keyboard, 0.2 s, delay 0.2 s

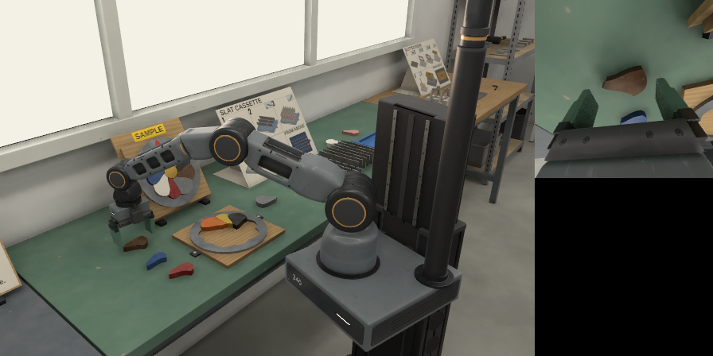R -392 709 1137, 0 100 0, 74 0 67, 90. Base. Camera 755, -1 43 90, 100 2 0

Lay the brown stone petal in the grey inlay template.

> f4
